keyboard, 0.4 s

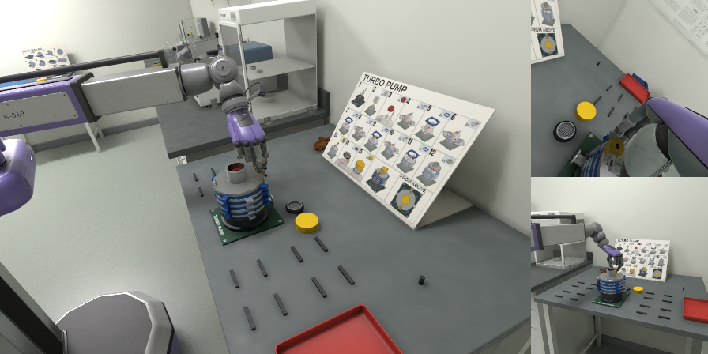R -57 362 629, 0 100 1, 41 1 -91, 15, tips 13 32 121, 25 62 122, 7 63 122, -8 30 73, -17 31 64. Base. Camera 516, -6 54 84, 99 11 0

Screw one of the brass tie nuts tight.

> e32 z2 thumb -7 -40 22 index 4 22 8 middle 2 20 9 ring 0 0 3 little -2 0 3
